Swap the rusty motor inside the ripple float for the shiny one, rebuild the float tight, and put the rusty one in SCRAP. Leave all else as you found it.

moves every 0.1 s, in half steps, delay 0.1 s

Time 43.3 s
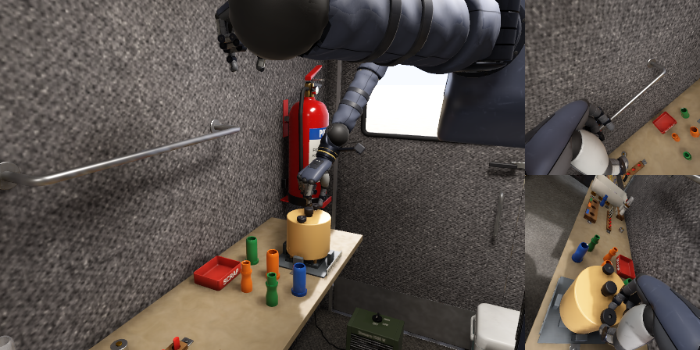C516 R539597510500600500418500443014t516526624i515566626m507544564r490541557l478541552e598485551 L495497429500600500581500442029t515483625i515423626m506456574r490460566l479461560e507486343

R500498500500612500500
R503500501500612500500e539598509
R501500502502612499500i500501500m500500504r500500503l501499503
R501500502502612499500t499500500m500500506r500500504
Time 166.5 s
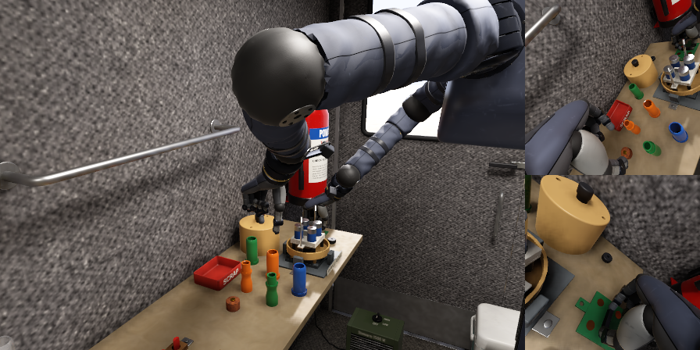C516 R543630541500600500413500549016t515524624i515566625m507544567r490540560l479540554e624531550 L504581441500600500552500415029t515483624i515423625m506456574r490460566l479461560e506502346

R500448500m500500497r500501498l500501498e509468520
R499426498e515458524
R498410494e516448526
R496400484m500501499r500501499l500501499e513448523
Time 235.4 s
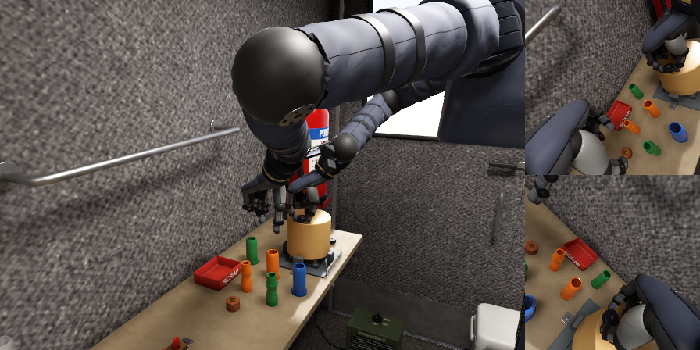C516 R527597488500600499410500543010t515529624i516565625m506543568r490540560l479539555e597526540 L504581441500600500552500415029t515483624i515423625m506456574r490460566l479461560e506502346

R504500501502578499500t500506499i500495499m500500499r500499500
R504500499502534499500t500500499i500501500m500500502r500500502l500500501
R503500501t500499500i501502500r500500502
Rt500498500i501502500
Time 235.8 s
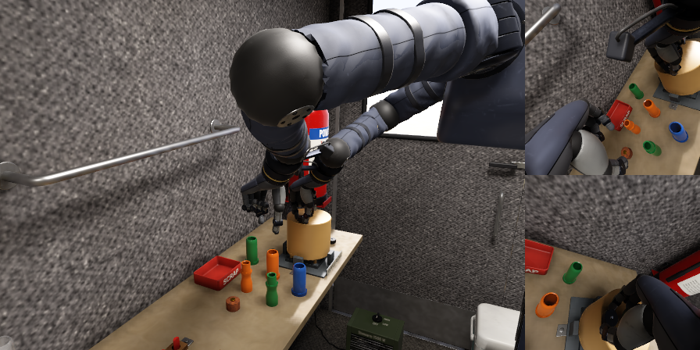C516 R527597488500600500447500585011t515528624i516565625m506543566r490540559l479539553e591535528 L504581441500600500552500415029t515483624i515423625m506456574r490460566l479461560e506502346

Ri500501500
hold
R500500500500498500500
R500500500500468500500
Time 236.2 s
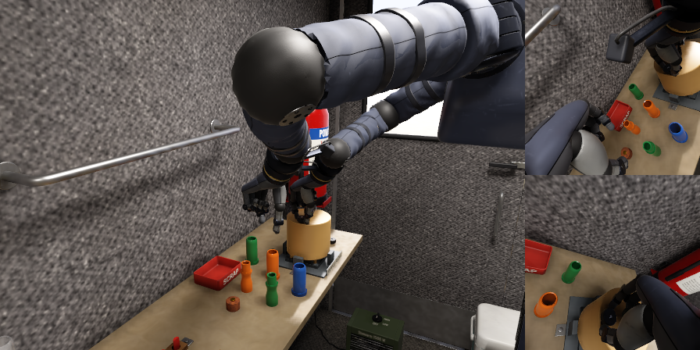C516 R527597488500600500447500585014t516526624i516567625m506543568r490540560l478540554e591535528 L504581441500600500552500415029t515483624i515423625m506456574r490460566l479461560e506502346

R500500500500426500500e523460556
R500498500500402500500
R501498502498394501500t500499500m500500501r500500501l501500501e536438568
R502500499498392501500
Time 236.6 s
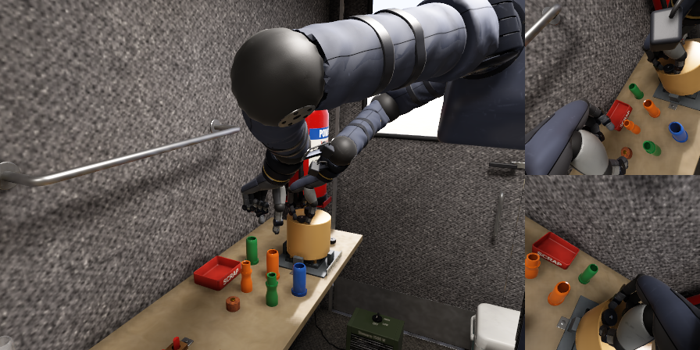C516 R527597488501600501415500553014t516526624i516567625m506543568r490540560l478540554e595528537 L504581441500600500552500415029t515483624i515423625m506456574r490460566l479461560e506502346

R502500499498394501500i500501500m500500502r500500502l501500501e515424548
R501500497498396501500m500500502r500500502l500500502
R499500498498398501500m500500502r500500502e455386506
R498498501498424501500t499503500i499496500m500500504r500500504l500500504
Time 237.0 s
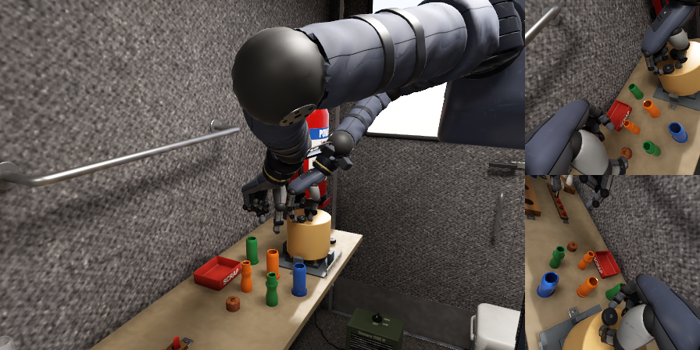C516 R527598488500600501403501478015t516525624i516568625m506543570r490540562l479539556e598512547 L504581441500600500552500415029t515483624i515423625m506456574r490460566l479461560e506502346

R496496506498464501500
Rt499503500i499496500
R499498503500500500500t500502500
Rt501509498i502491498m500500499r500500498l500500498
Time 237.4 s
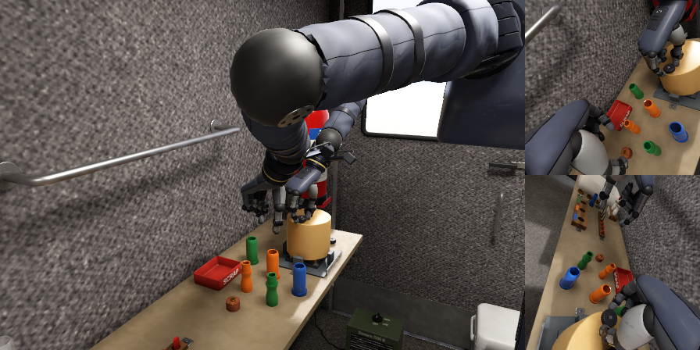C516 R527597488500600500416500446013t515526624i515566625m506543573r490540566l479539560e590498545 L504581441500600500552500415029t515483624i515423625m506456574r490460566l479461560e506502346

Rt501516496i503484495m500500497r500500497
R499502498500522500500t501517495i503482494l501500497
R501502496500560500500t500518495i502481494m500500497r500500497e554588521
R503500501500590500500i502483494m500500497r500500497l501501498
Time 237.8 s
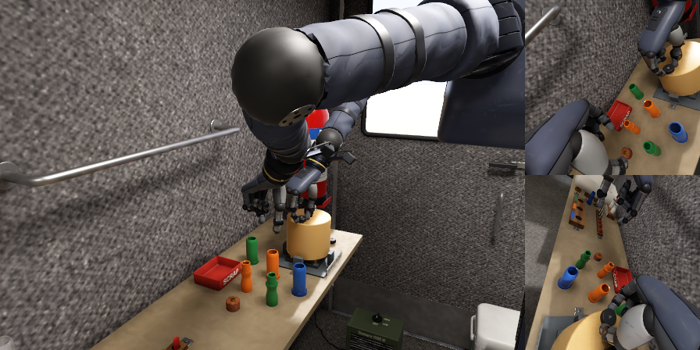C516 R527598488500600500413500451011t515528624i516564625m507543571r490540563l479539558e592501546 L504581441500600500552500415029t515483624i515423625m506456574r490460566l479461560e506502346

R501498502500602500500t504518495m500500497r500500497l500500498
R501500502500606500500m500500497r500500497l500500498e501584463
R500500500501606502500
R498500501503606501500m500500497r500501497l500501498e466562436
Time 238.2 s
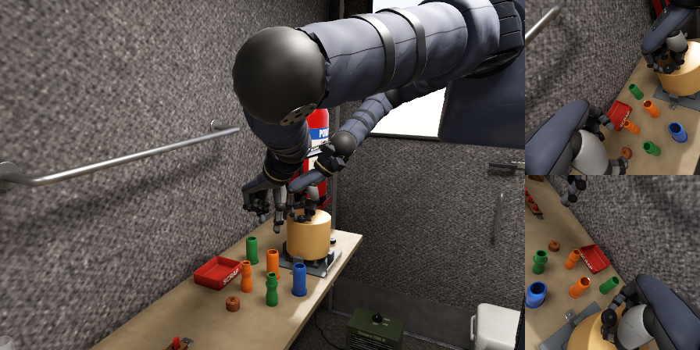C516 R527597488501600499402501520010t514528624i515564625m507543568r490540560l479540555e599522543 L504581441500600500552500415029t515483624i515423625m506456574r490460566l479461560e506502346

R500500500502606499500
R502500499502606499500e457546422
R502500499502606499500m500501498r499501499l500501498e456536420
R499498498502604499500
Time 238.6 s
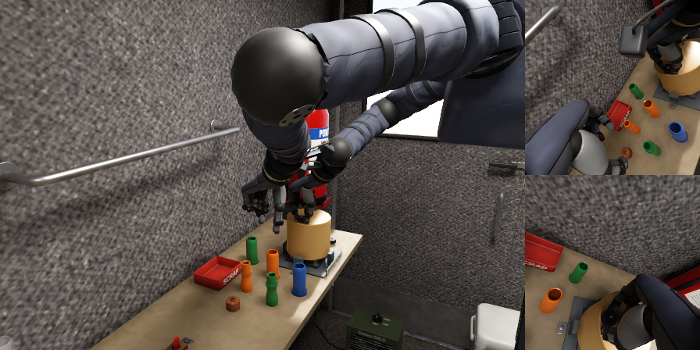C516 R527597488500600499444500583010t514528624i515564625m507543565r491541557l479541553e592534529 L504581441500600500552500415029t515483624i515423625m506456574r490460566l479461560e506502346

R499498498500604500500e468532418
R501500497500584500500t504510498i501491498e471512438
R503500497502542499500t503501500i500499500m500499501l500500501
R501500497500512500500t503498500i500501500
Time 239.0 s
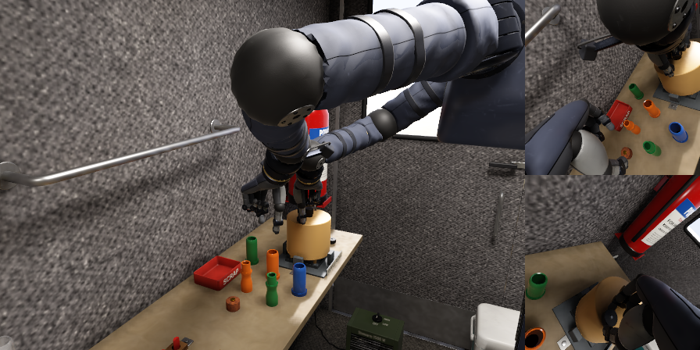C516 R527598488500600500513500599011t510529624i516564625m507544563r490541557l478542551e585539514 L504581441500600500552500415029t515483624i515423625m506456574r490460566l479461560e506502346

Rt503497500i500502499r501500500
Rt502496500i500502499
hold
Ri500501500
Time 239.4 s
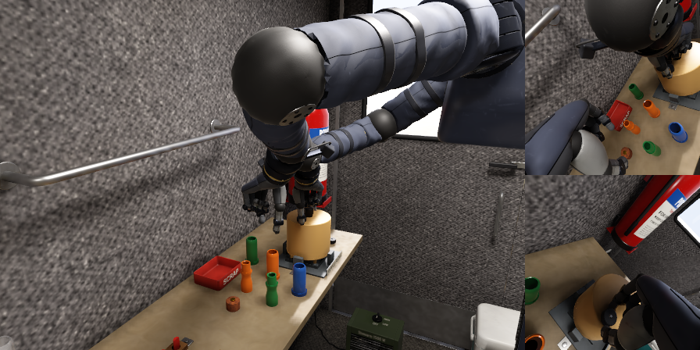C516 R527598488500600500519500598015t513525624i515567625m507543564r491542557l478542552e584539512 L504581441500600500552500415029t515483624i515423625m506456574r490460566l479461560e506502346

R500496500500492500500
R500492500500478500500
R501488502500468500500
R503488501500464500500
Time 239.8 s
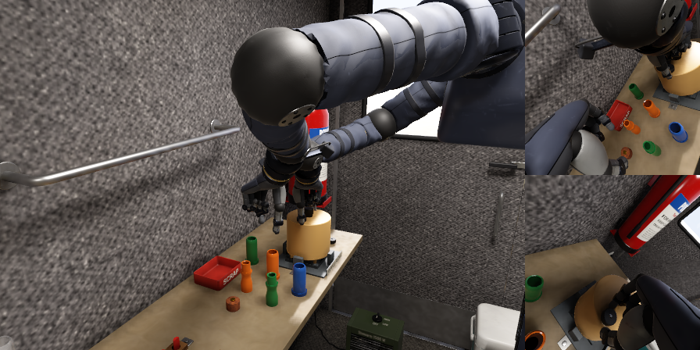C516 R527597488500600500511500599017t513524624i515568625m507543564r491542557l478542552e584539514 L504581441500600500552500415029t515483624i515423625m506456574r490460566l479461560e506502346

R500486500500464500500t501500500m500500504r499500503l501498503e503480531
R500488500500464500500i499501500m500500506r499499504l500499503
R500486500500466500500i500501500m500500506l501498505
R500484500500470500500t501500500m499500506r500499505
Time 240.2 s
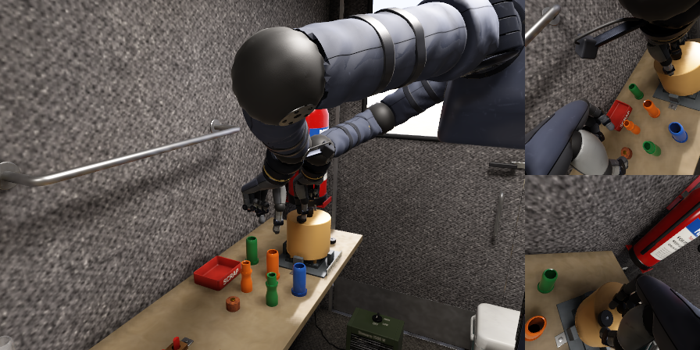C516 R527594488500600500484500599017t514524624i515569625m507543568r490541559l478540554e586535521 L504581441500600500552500415029t515483624i515423625m506456574r490460566l479461560e506502346

R505480507500476500500l501499503
R512474515500482500500r500500504
R522476530500482500500t501496500i500504500r500500502l500500502
R534488547500474500500m500501501e543472565
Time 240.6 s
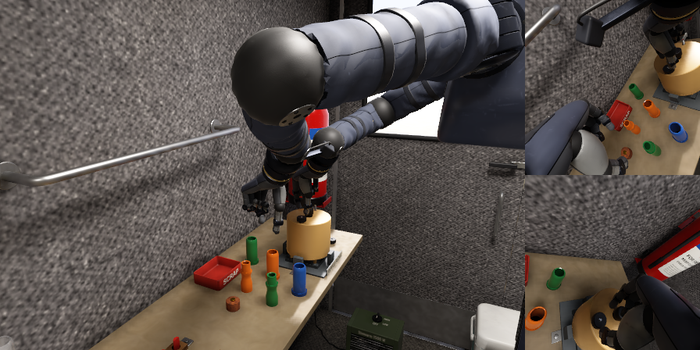C516 R528590489500600500466500594018t515524624i515570625m506543573r490540564l479539558e588532527 L504581441500600500552500415029t515483624i515423625m506456574r490460566l479461560e506502346

R545498558500466500500r500500501e560468576
R548502561500464500500e571468576
R548502561500464500500e577468570
R545502560500466500500e581464564
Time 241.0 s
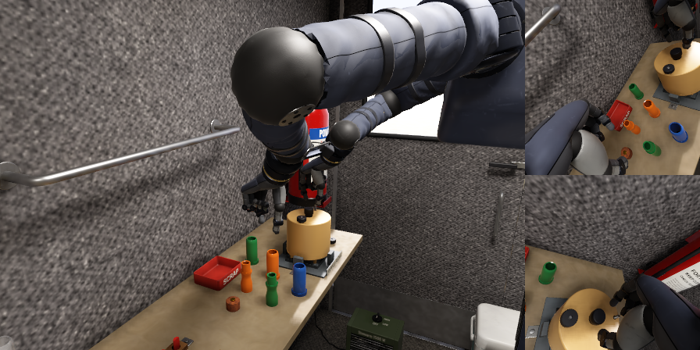C516 R536588501500600500445499584024t515520624i515574625m506544574r490540566l479539560e600526542 L504581441500600500552500415029t515483624i515423625m506456574r490460566l479461560e506502346

R544502556500466500500e583462557
R543504553499464498500e584464548
R541516553499466498500e582470538
R541532555500470500500e579476529
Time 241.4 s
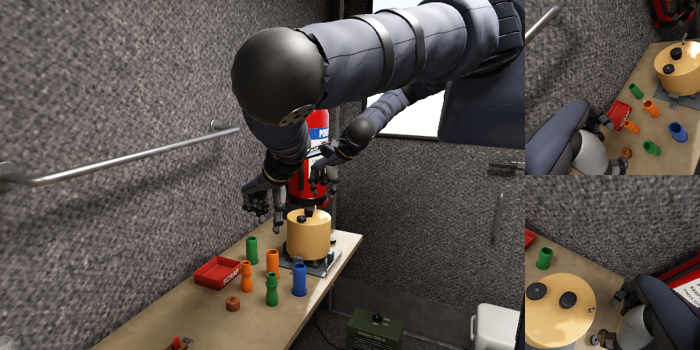C516 R546589513500600500425500566024t515520624i515574625m506544574r490540566l479539560e617518554 L504581441500600500552500415029t515483624i515423625m506456574r490460566l479461560e506502346

R537556548498474501500e566492516
R528578537498482501500e541512502
R516592522500488500500e518532491
R508594510e500542483
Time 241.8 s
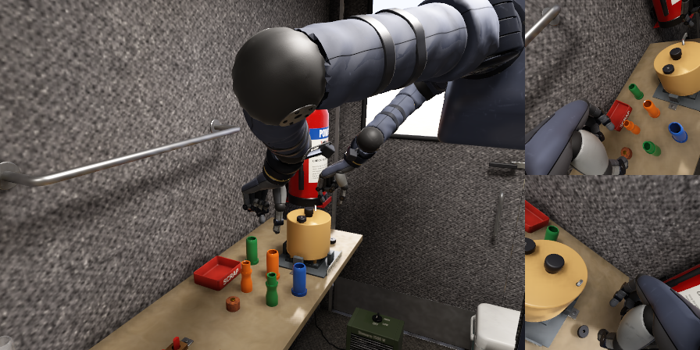C516 R554600523500600500414500551024t515520624i515574625m506544574r490540566l479539560e631516558 L504581441500600500552500415029t515483624i515423625m506456574r490460566l479461560e506502346

R503584503500498500500e491542482
R501562502e492532484
R502540499e494522489
R500516500501500502500
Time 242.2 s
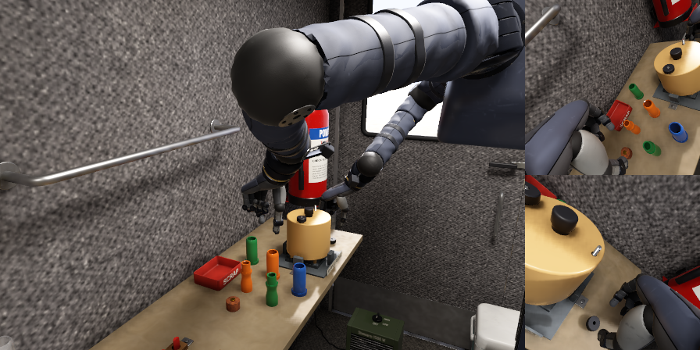C516 R555618525501600500412501548024t515520624i515574625m506544574r490540566l479539560e630524554 L504581441500600500552500415029t515483624i515423625m506456574r490460566l479461560e506502346

hold
R500498500
hold
R500508500
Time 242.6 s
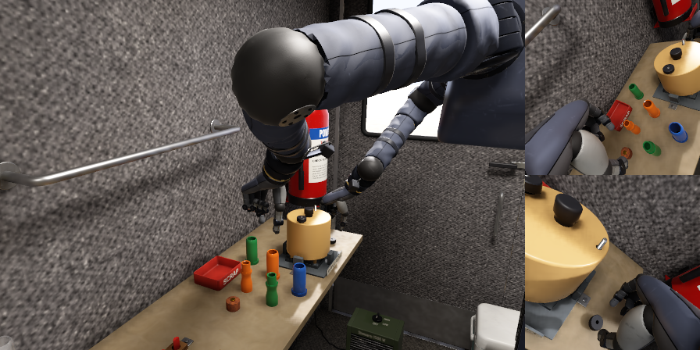C516 R555620525500600500412500548024t515520624i515574625m506544574r490540566l479539560e629526554 L504581441500600500552500415029t515483624i515423625m506456574r490460566l479461560e506502346

R502526499
R502540499
R502542499
R500536500
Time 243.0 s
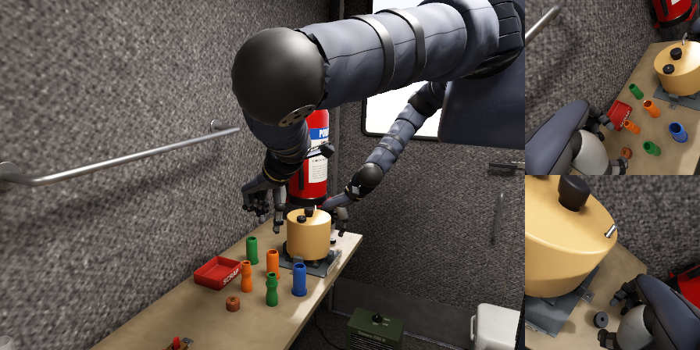C516 R555626525500600500412500548024t515520624i515574625m506544574r490540566l479539560e629529552 L504581441500600500552500415029t515483624i515423625m506456574r490460566l479461560e506502346

R500526500
R500516500
hold
hold
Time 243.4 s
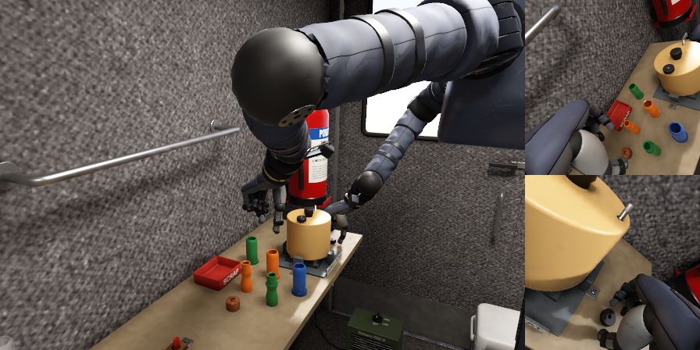C516 R555631525500600500412500548024t515520624i515574625m506544574r490540566l479539560e628532550 L504581441500600500552500415029t515483624i515423625m506456574r490460566l479461560e506502346

Rt500503500i500498500
R502500499t500511500i500490500
hold
Rt500501500i500499500
R500500500t500505499i500495499m500500499r500500499l500500499
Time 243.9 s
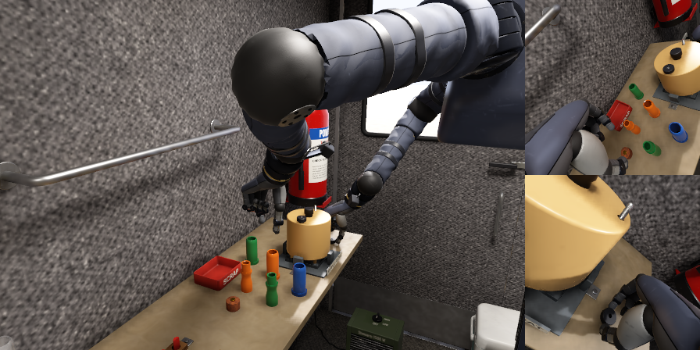C516 R555631525500600500412500548012t515528624i515567625m506544574r490540566l479539560e628532550 L504581441500600500552500415029t515483624i515423625m506456574r490460566l479461560e506502346

Rt501511497i501489497m500500497r500500497l501500497
Rt501515496i502485496
Rt501514496m500500497r500500497l501501497
Rt501514496m500500497r500500497l501500497
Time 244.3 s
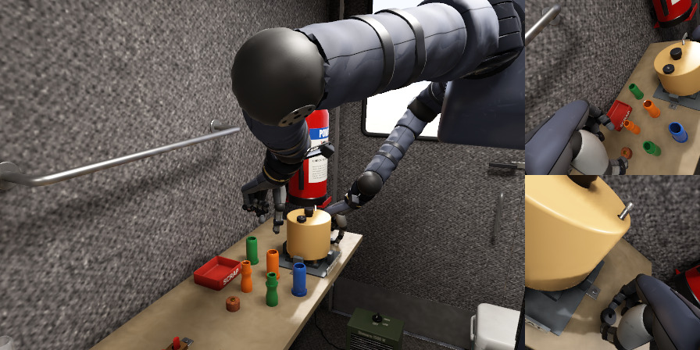C516 R555631525500600500412500548010t515529624i516565625m506544572r490540563l479539557e628533550 L504581441500600500552500415029t515483624i515423625m506456574r490460566l479461560e506502346

R500502500m500500497r500500497l500500498
Rm500500497r500500497l500500498
hold
R500502500m500500497r500501497l500501498
hold
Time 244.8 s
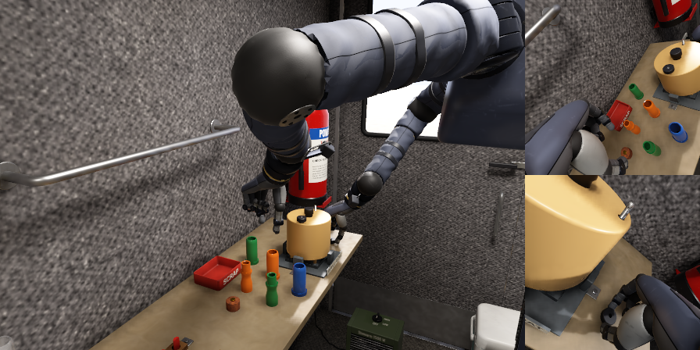C516 R555632525500600500412500548010t515529624i516565625m506544567r490540559l479540554e628533550 L504581441500600500552500415029t515483624i515423625m506456574r490460566l479461560e506502346

Rm500500497l500501498
Rm500500497r500501498
Re511508496
Re527524488
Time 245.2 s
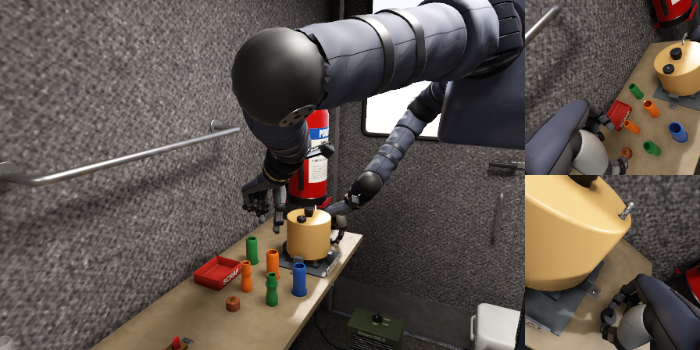C516 R555632525500600500412500548010t515529624i516565625m506544563r490541557l478541552e628533549 L504581441500600500552500415029t515483624i515423625m506456574r490460566l479461560e506502346

Rm500501499r499502499l500501499e541532483
Re542536480
Re540536477
Re539536473
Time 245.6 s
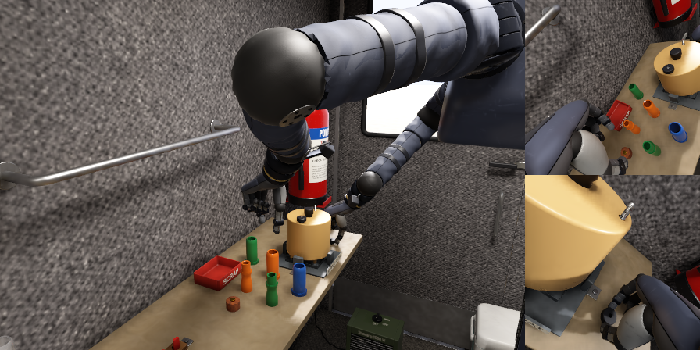C516 R555632525500600500412500548011t515530624i516565625m506545562r490543556l478542551e635538546 L504581441500600500552500415029t515483624i515423625m506456574r490460566l479461560e506502346

Re538534469
Re535536468
Re534536464
R500500500e531534463
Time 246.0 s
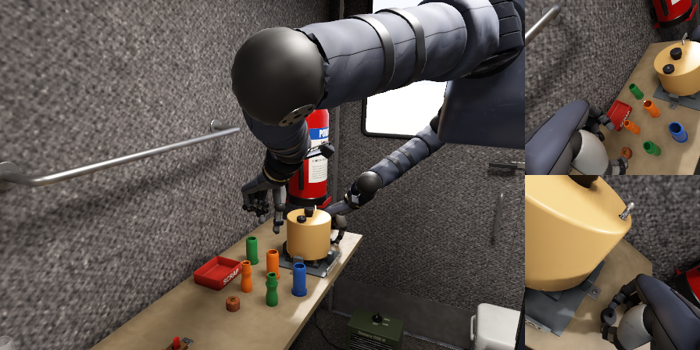C516 R555632525500600500412500548011t515529624i516565625m506545562r490543556l478542551e643546540 L504581441500600500552500415029t515483624i515423625m506456574r490460566l479461560e506502346

Re528534460
Re527534456
Re525534452
R501496502e519524463
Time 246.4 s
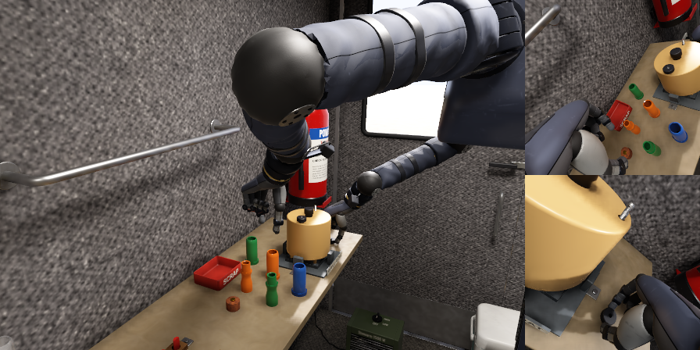C516 R555632525500600500412500548011t515529624i516565625m506545562r490543556l478542551e650553532 L504581441500600500552500415029t515483624i515423625m506456574r490460566l479461560e506502346

R501484502
R500470500
R500458500
R498440501
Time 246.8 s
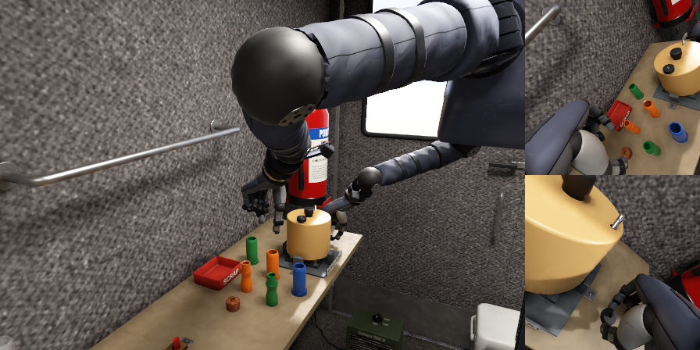C516 R555627525500600500412500548011t515529624i516565625m506545562r490543556l478542551e653555528 L504581441500600500552500415029t515483624i515423625m506456574r490460566l479461560e506502346

R498418501
R499402498500498500500
R497396497500494500500
R493406494500488500500
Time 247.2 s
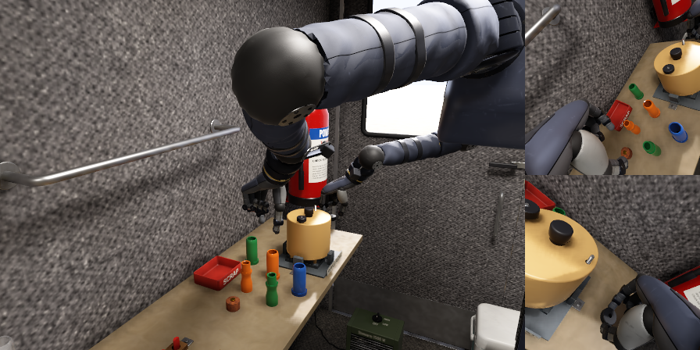C516 R555609525500600500412500547011t515529624i516565625m506545562r490543556l478542551e655551533 L504581441500600500552500415029t515483624i515423625m506456574r490460566l479461560e506502346

R490426491500478500500e490466538
R487448488499470498500
R484462487499466498500
R481468483500464500500
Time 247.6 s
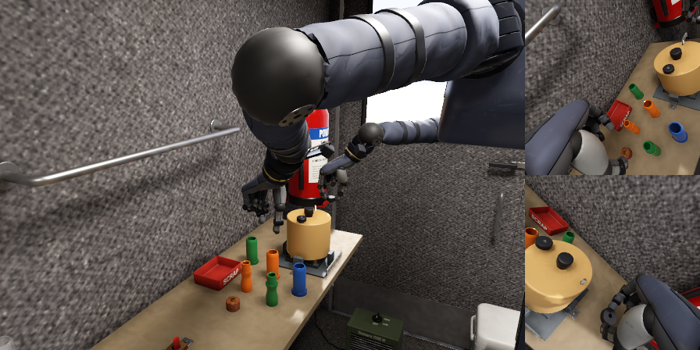C516 R553594522500600500405500531011t515529624i516565625m506545562r490543556l478542551e653544541 L504581441500600500552500415029t515483624i515423625m506456574r490460566l479461560e506502346

R480470482500462500500
R480474482498462501500
R483480487498464501500
R485486488498464501500
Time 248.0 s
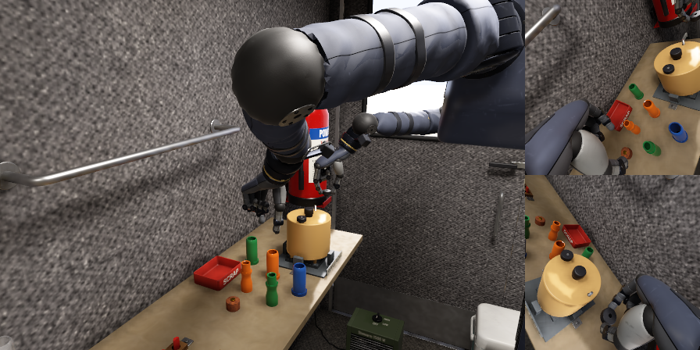C516 R549588519500600500400500503011t515529624i516565625m506545562r490543556l478542551e649540545 L504581441500600500552500415029t515483624i515423625m506456574r490460566l479461560e506502346

R487486488500464500500
R486486486500464500500
R484486487500464500500
R484486487500464500500
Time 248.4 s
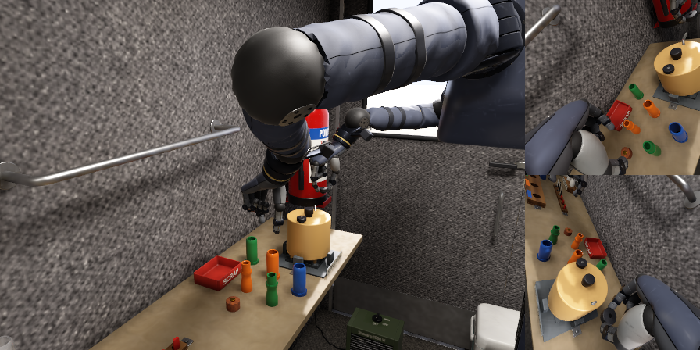C516 R546585516500600500403500476011t515529624i516565625m506545562r490543556l478542551e645535549 L504581441500600500552500415029t515483624i515423625m506456574r490460566l479461560e506502346

R484486485498464501500
R484488485498462501500
R484488487500462500500
R486492486500464500500
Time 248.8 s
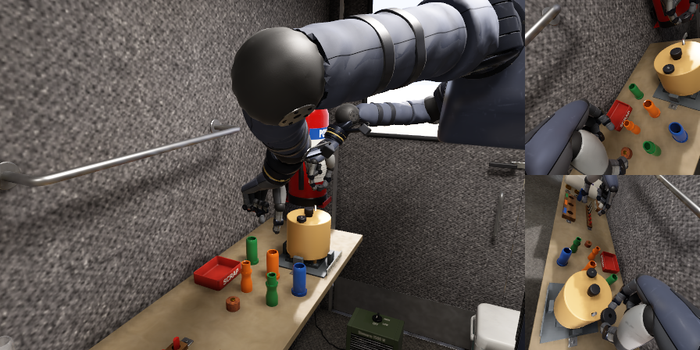C516 R542583513500600500413500450011t515529624i516565625m506545562r490543556l478542551e638533551 L504581441500600500552500415029t515483624i515423625m506456574r490460566l479461560e506502346

R486498486500466500500
R490512491500474500500
R493530494
R499534498
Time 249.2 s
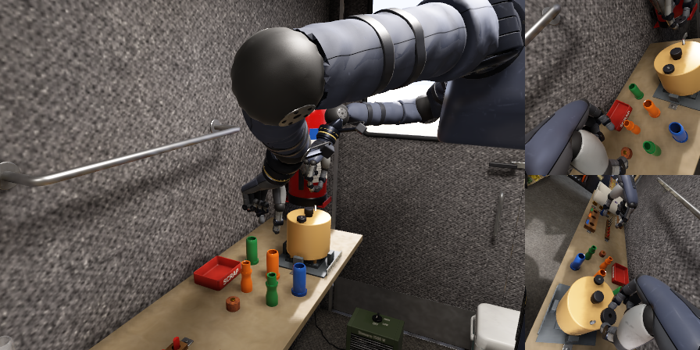C516 R539584510500600500426500433011t515529624i516565625m506545562r490543556l478542551e632532550 L504581441500600500552500415029t515483624i515423625m506456574r490460566l479461560e506502346

hold
R500504500
R500500500
hold
R500502500
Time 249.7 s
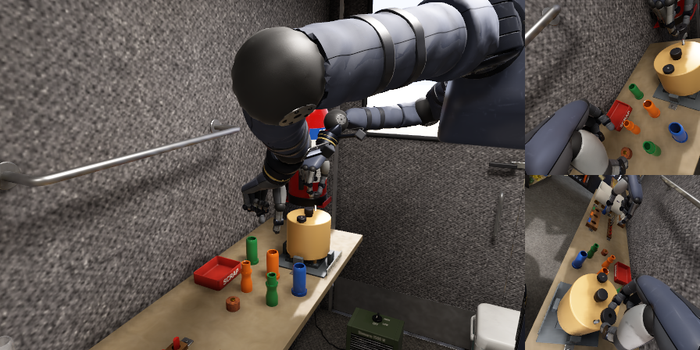C516 R539587510500600500426500433011t515529624i516565625m506545562r490543556l478542551e631534549 L504581441500600500552500415029t515483624i515423625m506456574r490460566l479461560e506502346

R500506500
R500510500
R503510501
R502510499
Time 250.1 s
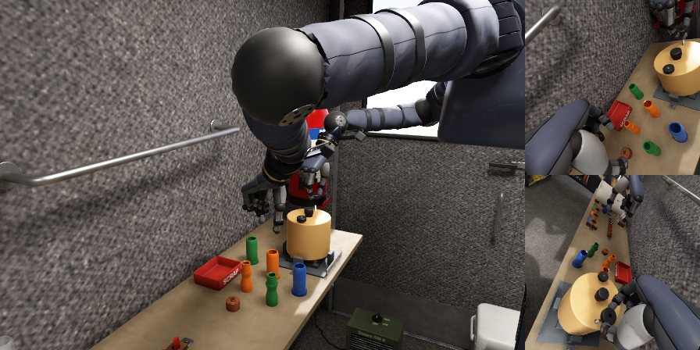C516 R539589510500600500426500433011t515529624i516565625m506545562r490543556l478542551e631534549 L504581441500600500552500415029t515483624i515423625m506456574r490460566l479461560e506502346

R500510500
R500510500
R500510500
R500510500
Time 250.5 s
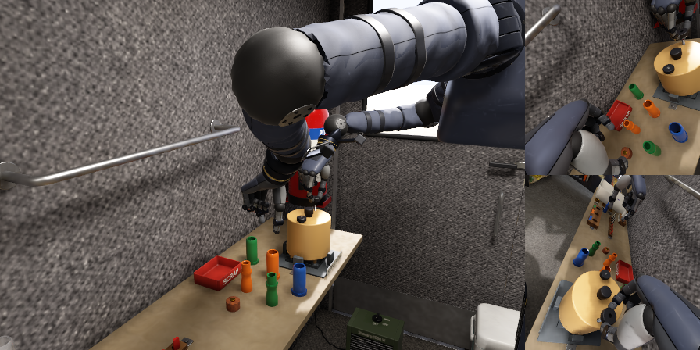C516 R539591510500600500426500433011t515529624i516565625m506545562r490543556l478542551e632535548 L504581441500600500552500415029t515483624i515423625m506456574r490460566l479461560e506502346

R500510500t502513497
R502510499
R502510499
R500510500
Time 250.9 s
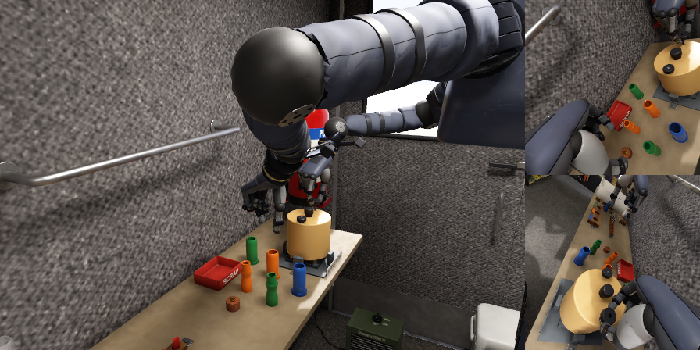C516 R540593510500600500426500433011t516529624i516565625m506545562r490543556l478542551e632536548 L504581441500600500552500415029t515483624i515423625m506456574r490460566l479461560e506502346

R500512500
R500512500
R500510500
R500508500
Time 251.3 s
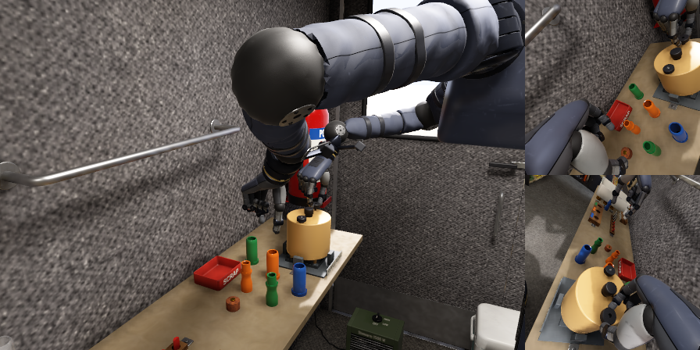C516 R539596510500600500426500433011t516529624i516565625m506545562r490543556l478542551e632537547 L504581441500600500552500415029t515483624i515423625m506456574r490460566l479461560e506502346

hold
hold
R501500497500538500500e526526484
R501502497500576500500e545548466
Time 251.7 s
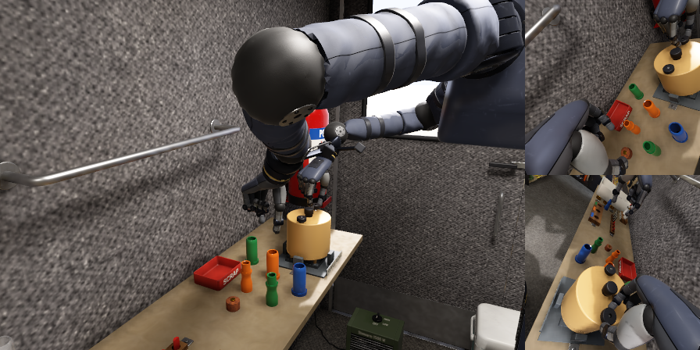C516 R539596510500600500424500435011t516529624i516565625m506545562r490543556l478542551e632537547 L504581441500600500552500415029t515483624i515423625m506456574r490460566l479461560e506502346

R502502499500594500500
R502500499502598499500
R500500500502604499500
R498502501501610502500
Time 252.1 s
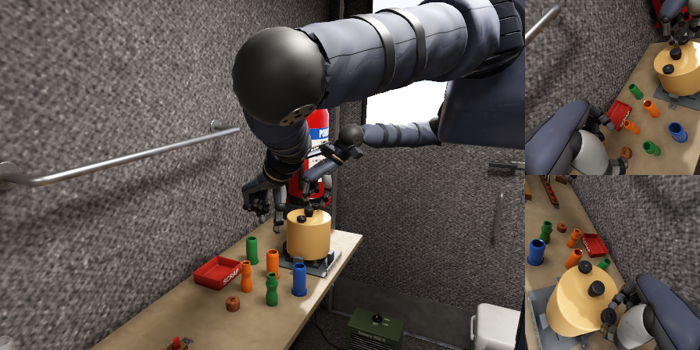C516 R540596510501600500400501499011t515530624i516566625m506545562r490543556l478542551e639548538 L504581441500600500552500415029t515483624i515423625m506456574r490460566l479461560e506502346

R500500500501614502500
R500500500502614499500
R498502501502614499500
R498500501502614499500
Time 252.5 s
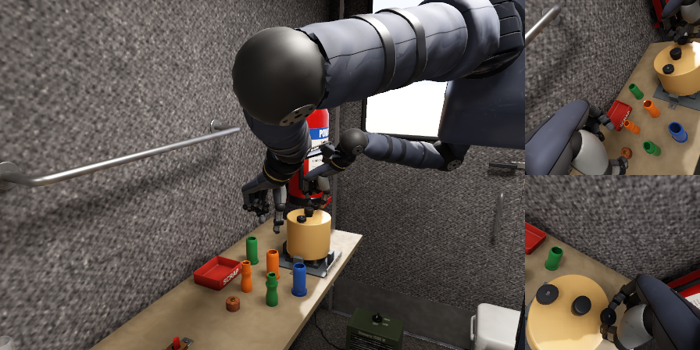C516 R540596510500600499431500573011t515529624i516565625m506545562r490543556l478542551e635563517 L504581441500600500552500415029t515483624i515423625m506456574r490460566l479461560e506502346

R500500500502614499500t503514496e417516401
R499500503501612497500
R498500501501592497500t501508498i500493498e424490443
R500500500502548499500t500501500i500499500
